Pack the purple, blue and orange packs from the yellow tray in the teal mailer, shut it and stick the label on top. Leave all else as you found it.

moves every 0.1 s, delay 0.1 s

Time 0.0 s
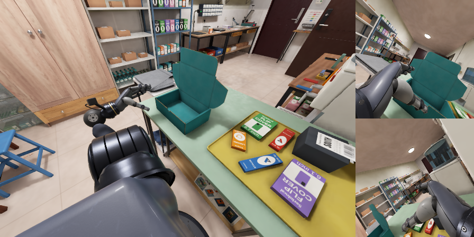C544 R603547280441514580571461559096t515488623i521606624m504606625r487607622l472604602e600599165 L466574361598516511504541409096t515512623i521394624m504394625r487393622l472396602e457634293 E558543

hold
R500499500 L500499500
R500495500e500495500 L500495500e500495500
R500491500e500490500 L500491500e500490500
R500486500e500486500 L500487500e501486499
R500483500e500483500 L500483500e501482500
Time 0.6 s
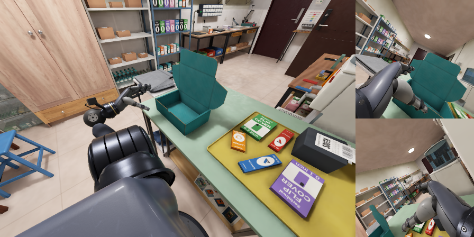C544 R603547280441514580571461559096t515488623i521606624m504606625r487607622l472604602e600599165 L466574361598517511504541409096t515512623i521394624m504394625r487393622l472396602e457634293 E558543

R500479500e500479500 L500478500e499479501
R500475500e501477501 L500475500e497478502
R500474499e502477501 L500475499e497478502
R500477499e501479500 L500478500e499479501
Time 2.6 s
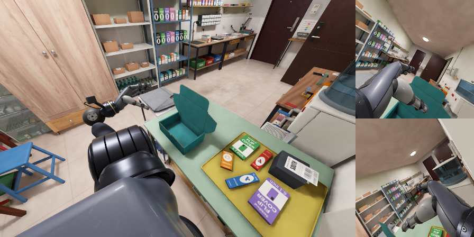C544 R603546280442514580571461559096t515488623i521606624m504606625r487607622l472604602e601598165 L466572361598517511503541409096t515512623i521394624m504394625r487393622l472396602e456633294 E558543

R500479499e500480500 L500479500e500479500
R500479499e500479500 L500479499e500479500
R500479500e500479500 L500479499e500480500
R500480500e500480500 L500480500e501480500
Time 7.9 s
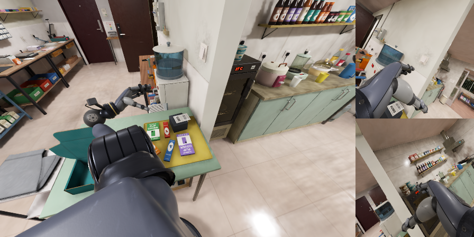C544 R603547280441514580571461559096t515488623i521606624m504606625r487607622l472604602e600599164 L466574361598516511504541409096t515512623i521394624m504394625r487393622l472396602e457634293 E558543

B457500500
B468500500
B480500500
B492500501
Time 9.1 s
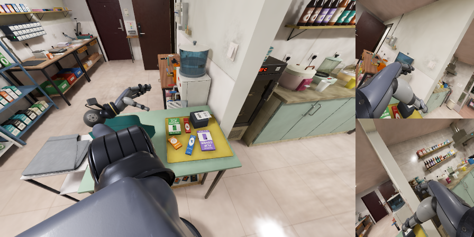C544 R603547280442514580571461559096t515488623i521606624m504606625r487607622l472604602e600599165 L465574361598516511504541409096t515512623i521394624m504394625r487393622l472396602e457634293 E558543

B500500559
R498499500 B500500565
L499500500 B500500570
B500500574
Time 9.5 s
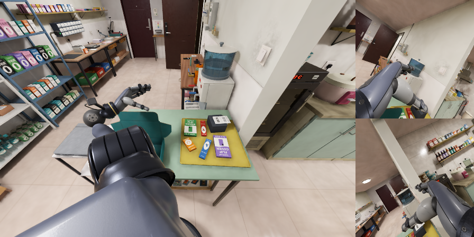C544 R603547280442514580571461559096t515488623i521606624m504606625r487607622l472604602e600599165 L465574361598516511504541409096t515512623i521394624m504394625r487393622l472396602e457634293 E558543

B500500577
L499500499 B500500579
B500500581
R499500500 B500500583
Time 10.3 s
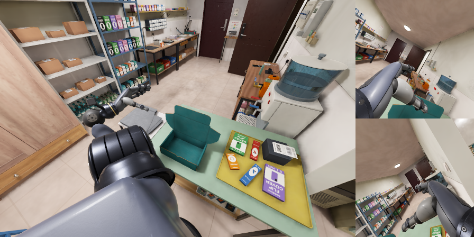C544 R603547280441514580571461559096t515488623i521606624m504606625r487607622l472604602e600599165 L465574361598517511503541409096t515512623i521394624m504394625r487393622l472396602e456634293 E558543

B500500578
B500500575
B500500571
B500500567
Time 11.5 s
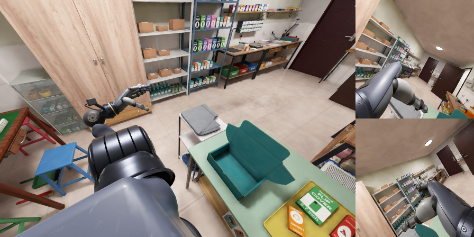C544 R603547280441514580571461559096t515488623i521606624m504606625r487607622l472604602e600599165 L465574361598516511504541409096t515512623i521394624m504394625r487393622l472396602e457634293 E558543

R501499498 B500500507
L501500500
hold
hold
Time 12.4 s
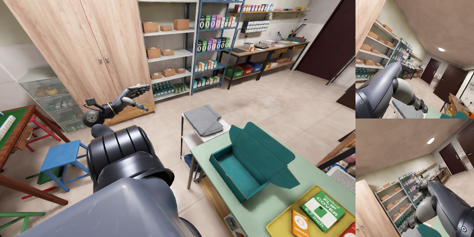C544 R602547282440514579570461560096t515488623i521606624m504606625r487607622l472604602e602599167 L463574361598516513505541409096t515512623i521394624m504394625r487393622l472396602e455634292 E557543

E387508
E366510
E356510
E358510
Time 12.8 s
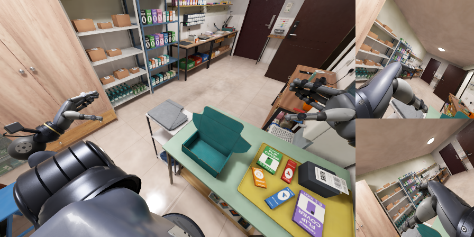C545 R570547320413514547539461584096t515488623i521606624m504606625r487607622l472604602e618598215 L411573334583516553543541420096t515512623i521394624m504394625r487393622l472396602e433633269 E532545

E373509
E399507
E433505
hold
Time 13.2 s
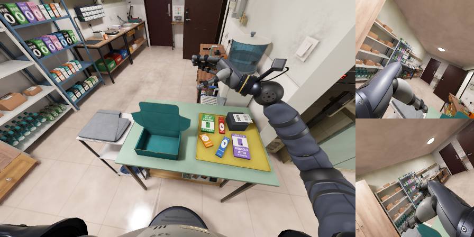C548 R510546345401514492487461591096t515488623i521606624m504606625r487607622l472604602e606598282 L368572270542517589579541455096t515512623i521394624m504394625r487393622l472396602e422632227 E499547

hold
hold
hold
hold
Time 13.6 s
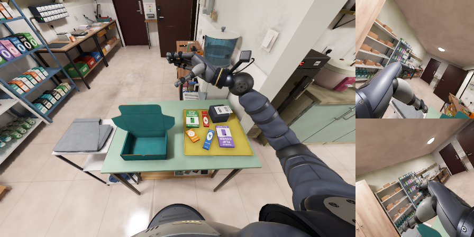C548 R495546345403514480476461589096t515488623i521606624m504606625r487607622l472604602e599597294 L364572254530517594584541465096t515512623i521394624m504394625r487393622l472396602e423632218 E492548

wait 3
Li501500500r500511501l500502501
Li502500500m501500500r500542494l502524507
Li502500500m502500500r502563467l506554496
Lr503550448l507560468
Ll505538455
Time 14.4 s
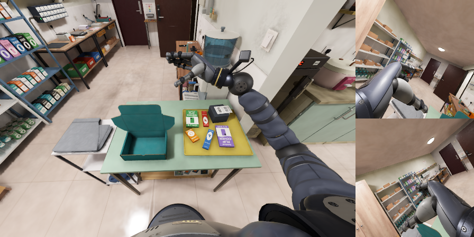C548 R495546345403514480476461589096t515488623i521606624m504606625r487607622l472604602e599597294 L364572254530517594584541465096t515512623i523395624m505394625r488438613l474424609e423632218 E492548

Ll501511465
Ll500500486
Lr500500498l500498495
Lr500499496l501499497
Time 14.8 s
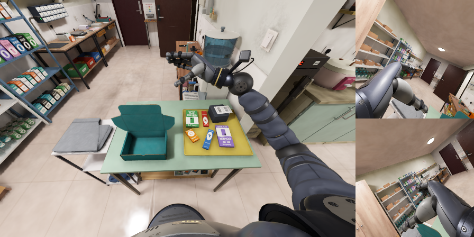C548 R495546345403514480476461589096t515488623i521606624m504606625r487607622l472604602e599597294 L364572254530517594584541465096t515512623i523394624m506394625r490461570l478462563e423632218 E492548

Ri501500500r500489501l500498501 Lr500499496
Ri502500500m501500500r500458494l502476507 Lr500500498l500500499
Ri502500500m502500500r502437467l506446496 Lr500500499
Rm502500500r503450448l507440468
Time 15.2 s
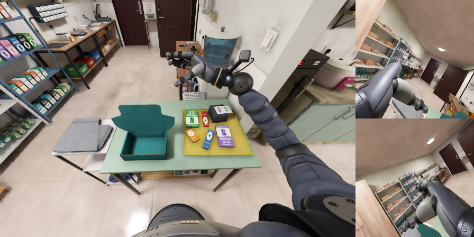C548 R495546345403514480476461589096t515488623i522605624m504606625r487589622l472597606e599597294 L364572254530517594584541465096t515512623i523394624m506394625r490460567l479461560e423632218 E492548

Rl505462455
Rl501489465
Rl500500486
Rr500501495l500501494
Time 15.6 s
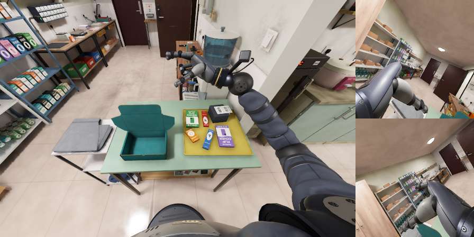C548 R495546345403514480476461589096t515488623i523606624m506606625r490539571l479538566e599597294 L364572254530517594584541465096t515512623i523394624m506394625r490460566l479461560e423632218 E492548

hold
R500498500499500502500
R500495500496499504500
R500493500494499507500e499501500
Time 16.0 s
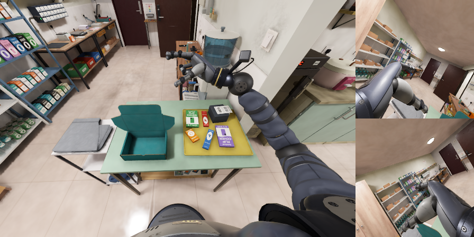C548 R495545345403513480477462589096t515488623i523606624m506606625r490540566l479539560e599598294 L364572254530517594584541465096t515512623i523394624m506394625r490460566l479461560e423632218 E492548

R500490501492499510500e498502500
R501487501489498513500e497504499
R502484502486497516500e496504500
R504483504484496518500e495505500
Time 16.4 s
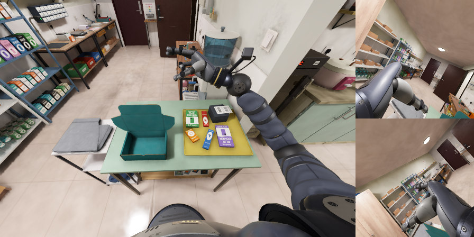C548 R496540345403496477479470593096t515488623i523606624m506606625r490540566l479539560e598599294 L364572254530517594584541465096t515512623i523394624m506394625r490460566l479461560e422632218 E492548

R506482505482495521500e494506499
R509480506480494524500e494507499
R512480508479493526500e493507499
R516481511477492528500e492508498
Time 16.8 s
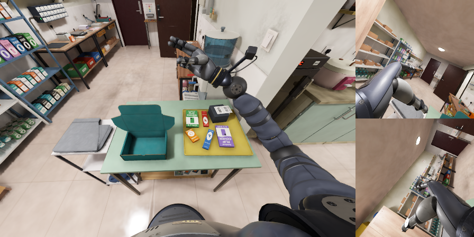C548 R499529348414455477478492597096t515488623i523606624m506606625r490540566l479539560e595602294 L364572254531516594584541465096t515512623i523394624m506394625r490460566l479461560e422632218 E492548

R519483514475490531500e492508498
R523486516475488534500e491509498
R526490518474487536500e491509498
R529496520474486538500e490509497
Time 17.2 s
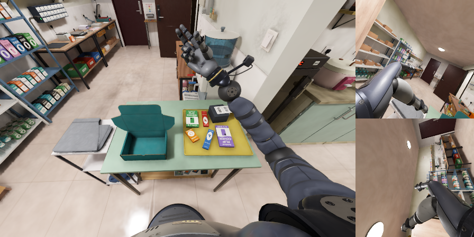C548 R508521353443419487463511592096t515488623i523606624m506606625r490540566l479539560e592604294 L364572254531516594584541465096t515512623i523394624m506394625r490460566l479461560e422632218 E492548

R532502522475485540500e489510496
R533508523476484542500e489510497
R533515524476483544500e488510497
R533523524478483547500e488510496
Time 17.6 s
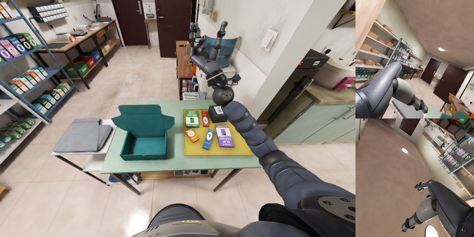C548 R524521364499401517435513575096t515488623i523606624m506606625r490540566l479539560e588608292 L364572254530517594584541465096t515512623i523394624m506394625r490460566l479461560e423632218 E492548

R532530523480485548500e488510496
R529537520482486549500e487510495
R530542519484488551500e487511495
R533546518487490552500e486511494
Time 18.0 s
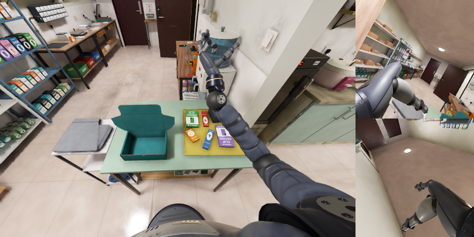C548 R540535376553432551421480557096t515488623i523606624m506606625r490540566l479539560e583613290 L364572254530517594584541465096t515512623i523394624m506394625r490460566l479461560e423632218 E492548

R533549515489494553500e486511493
R530552510491497553500e486510493
R526554506494500552500e487510492
R521555502496503550500e487509493
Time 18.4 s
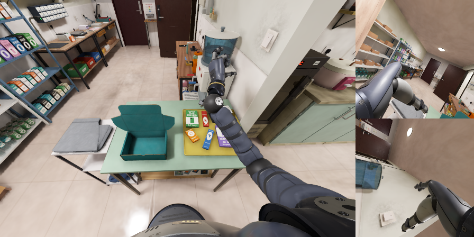C548 R555559383576497565449435557096t515488623i523606624m506606625r490540566l479539560e577617287 L364572254530517594584541465096t515512623i523394624m506394625r490460566l479461560e422632217 E492548

R517555498497506548500e486509493
R520553495499511547500e486509492
R523552493500515545500e487508491
R523550490501517542500e487508491
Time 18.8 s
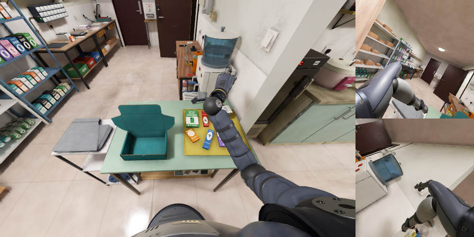C548 R564585382562553558510422561096t515488623i523606624m506606625r490540566l479539560e572621283 L364572254530516594584541465096t515512623i523394624m506394625r490460566l479461560e423632217 E492548

R521549487501519539500e488508491
R517546485501520535500e489507491
R514543484501521531500e490506492
R512539483501521527500e491505492
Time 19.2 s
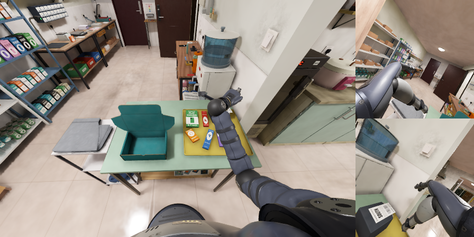C548 R571608376535582545567444549096t515488623i523606624m506606625r490540566l479539560e567625279 L364572254530517594584541465096t515512623i523394624m506394625r490460566l479461560e422632218 E492548

R509535482501520524500e491505493
R507531482500519520500e492504493
R506528483500518517500e493503494
R507524484500517515500e494503495
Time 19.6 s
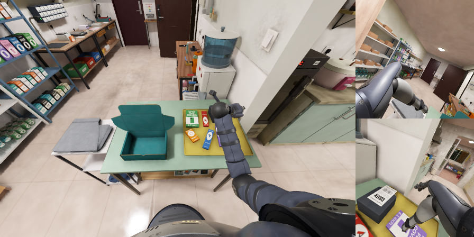C548 R575624368515591539594474523096t515488623i523606624m506606625r490540566l479539560e563627275 L364572254530516594584541465096t515512623i523394624m506394625r490460566l479461560e422632218 E492548

R506520486499515512500e495503496
R504516489499512509500e496502497
R504512491499509507500e497501497
R503509494499506505500e498501498
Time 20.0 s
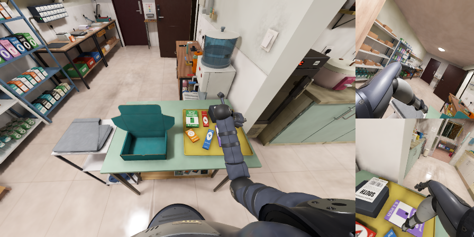C548 R577634362506593537600493501096t515488623i523606624m506606625r490540566l479539560e561628273 L364572254530516594584541465096t515512623i523394624m506394625r490460566l479461560e422632218 E492548

R501505497500503502500e499501499
R500501499e500500499
hold
hold
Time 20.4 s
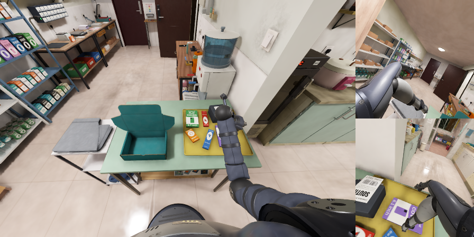C548 R578636360504593536600498495096t515488623i523606624m506606625r490540566l479539560e561629272 L364572254530517594584541465096t515512623i523394624m506394625r490460566l479461560e422632218 E492548

hold
R500521500 L499498513501504500500t500495501i500509501m500506500
R500541500 L498496527502508500500t500488501i500515501m500512500
R499549500e507505485 L497493541503511501500t500488501i501514500m500512500
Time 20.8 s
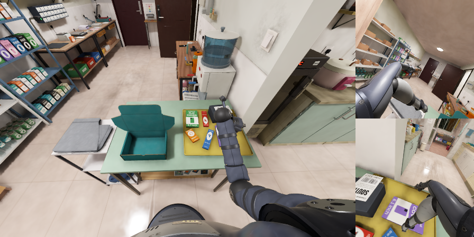C548 R578643360504593536600497495096t515488623i523606624m506606625r490540566l479539560e560629271 L364571258534515593583542462095t515509624i523401625m506397625r490460566l479461560e422632219 E492548

R499545500e519502491 L498492547503512501500t500487500i501511500m500512500
R501528500e516500496 L500494531502508501500t500488500i500512500m500512500
R501509500e506499499 L501498510t500487500i500513500m500512500
R500500499500500501500 Lt500488500i500512500m500512500
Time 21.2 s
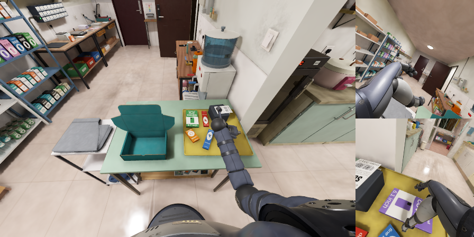C548 R578658360504593536600497495096t515488623i523606624m506606625r490540566l479539560e565630266 L364569272547513587576544453061t515492624i524418625m506414625r490460566l479461560e416630225 E492548

R500499498 L499500498t500489500i500512500m501512500
Lt500490500i500505500m501512500
Lt500491500i500505500m500505500
Lt500497500m500505500
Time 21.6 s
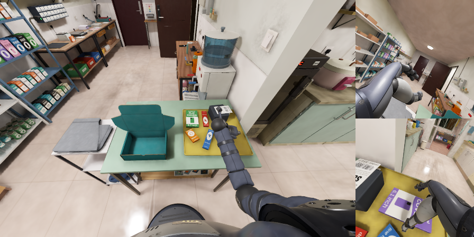C548 R578658360504593536600498495096t515488623i523606624m506606625r490540566l479539560e565630266 L364569272547513588576544453034t515479624i524430625m507429625r490460566l479461560e416630226 E492548

Lt500497500
Lt500496499i500503499m500503499
R500501500 L500499505500501500500t500498500i500501500m500501500
R500508501498500500500e507498503 L502495525500506501500t500493499i499504500m500504499r500500499l500500499
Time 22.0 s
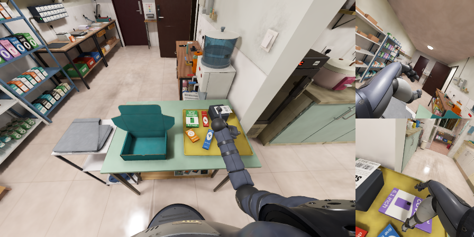C548 R577658360504593536600498495096t515488623i523606624m506606625r490540566l479539560e565630266 L364569273547513588576544453026t515474624i524433625m506432625r490460566l479461560e416630226 E492548

R500514502e512497505 L504490544501511502500t500501500i500499500m499500500r499500500
R501514502e508498503 L508488553501513503500t500501500m500499500r499500500l501500500
R500512501499500500500 L512488553500513504500r500500501
R500511499 L515487551499512505500
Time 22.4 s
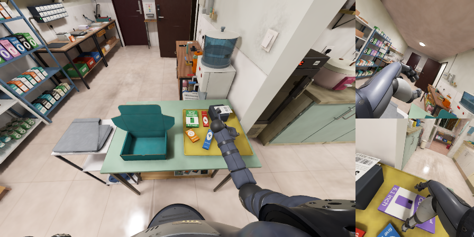C548 R578663360504594534600498495096t515488623i523606624m506606625r490540566l479539560e568630267 L368564293562515577564548440026t515473624i524433625m506433625r490460566l479461559e408627234 E492548

R500509499 L515489546498511504500
R500506500 L509494527499506502500
L503498508r500500499
L501499500500500500500
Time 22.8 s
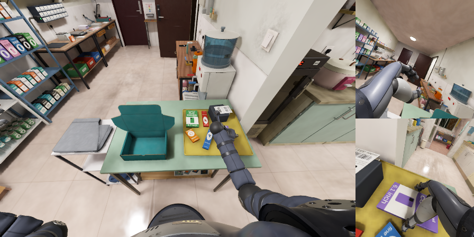C548 R578666361504594533600498495096t515488623i523606624m506606625r490540566l479539560e568630267 L372561306569518570555549433026t515474624i524433625m506432625r490460567l479461560e403624239 E492548

hold
hold
Rt500501500i500498501m500499500
Rt500505501i500492501m500495500
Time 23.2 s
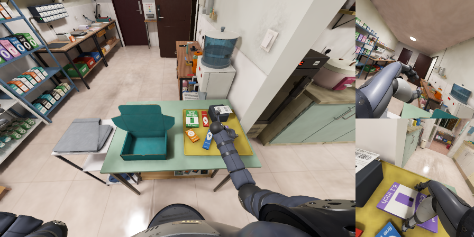C548 R578666361504594533600498495096t515488623i523606624m506606625r490540566l479539560e568630267 L372561306569519570555549433026t515474624i524433625m506432625r490460566l479461560e403624240 E492548

hold
Rt500508501m500495500
Ri501496500m500495500
Rt500501500i500499500m500495500
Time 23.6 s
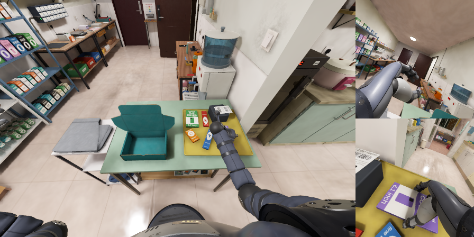C548 R578666361504594533600498495090t515494624i523598625m506601625r490540566l479539560e568630267 L372561306569518570555549433026t515474624i524433625m506432625r490460566l479461560e403624240 E492548

Rm500495500
Rt500504501i500498500m500499500
Rt500511502i500495501m500498500r500500499l500501499
Rt500517502i500493501m500496500r500500497l501500497
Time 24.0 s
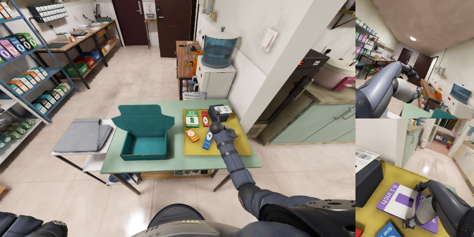C548 R578666361504594533600498495088t515494624i524597625m506598625r490540566l479539560e568630267 L372561306569518570555549433026t515474624i524433625m506432625r490460566l479461560e403624240 E492548

Rt501518501i500491501m500493500l501501497
Rt501516501r500500497
Rm500492500r500500497l501500497
Ri499491501r500500497l500500498
Rr500500497l500500498
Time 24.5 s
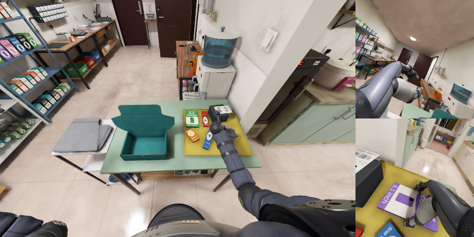C548 R578666361504594533600498495084t515497624i524597625m506597625r490540562l479540556e568630267 L372561306569518570555549433026t515474624i524433625m506432625r490460566l479461560e403624240 E492548

Rr500500497l500500498
R500492500500499500500 L506497513499503502500e497497510
R500480500500497500500r500501497l500501498 L515493533498508505500
R500467500500495500500 L523492547497510507500
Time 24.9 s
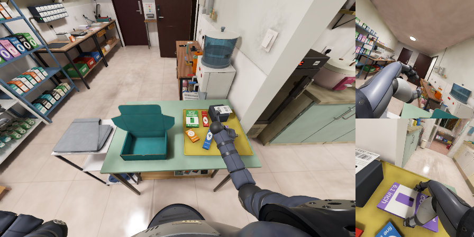C548 R577665361504594533600498496084t515497624i524597625m506597625r491540559l479539553e568630267 L373561308570519569554549432026t515474624i524433625m506432625r490460566l479461560e403623242 E492548

R499456500500493500500 L527492549495510508500
R492453497500489500500r499501499l500501499e512496503 L529494547494510509500
R482457492500486500500e511497500 L531497545494510510500
R471469488500484500500e506500496 L532502545493509511500
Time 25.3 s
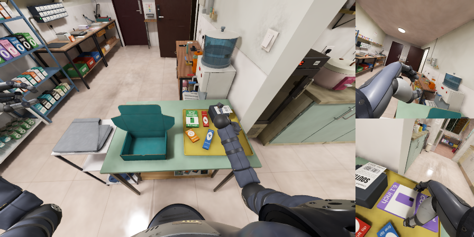C548 R576648360500594534600498507084t515497624i524597625m506597625r490541557l478541552e572629268 L385558328577532555536550421026t515474624i524433625m506432625r490460566l479461560e396616251 E492548

R464481486500483500500r500502499 L532506544492508513500
R461489485500482500500 L530511541491507515500
R460492484500482501500 L527515537491505515500
R459492484500482501500e499502492 L523521532491504515500
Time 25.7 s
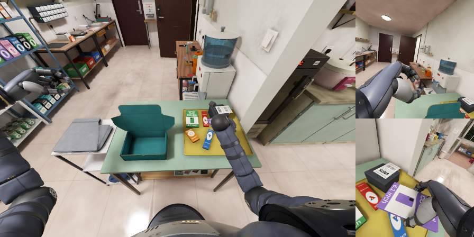C548 R561638354492594533595497532084t515497624i524597625m506597625r490543556l478541551e573629265 L398561346575553540516544412026t515474624i524433625m506432625r490460566l479461560e392607261 E492548

R459493484500482500500e499501495 L518529526491503514500
R460493484500482500500e497502496 L516538517494502511500
R459493484500482501500e495502498 L517546508
R458492484500482500500e494501500 L516545502499500502500
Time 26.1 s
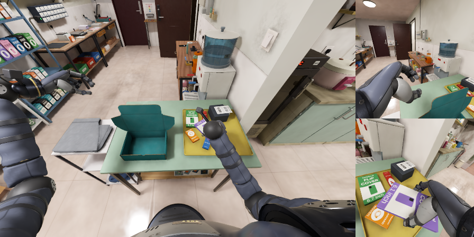C548 R543635347483594529582497557084t515497624i524597625m506597625r490543556l478541551e572630262 L406574357564571529503535406026t515474624i524433625m506432625r490460566l479461560e392604266 E492548

R459492484500482500500e493500501 L513535500
R458493485500482501500e492500503 L508521500
R456494487500482501500 L504509499
R454495489500482500500
